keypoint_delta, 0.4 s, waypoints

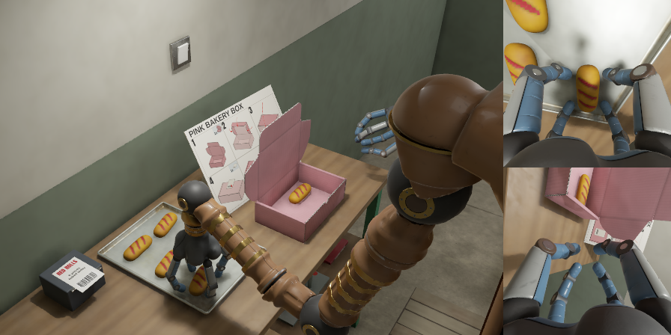R 372 935 1503, -82 56 14, -27 -58 77, 42, tips 0 -31 179, 30 0 179, 0 30 179, -30 0 179. L -137 1075 1016, -1 100 0, 87 0 48, 85, tips 0 52 179, 52 0 179, 0 -52 179, -52 0 179. Base. Camera 1936, 0 57 82, 100 0 0

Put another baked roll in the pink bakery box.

R500500500499498504502503497t500499500i500500500m500500500r500500500 L500502500494500496506500504t500495500i494500500m500505500r505500500 B500500500
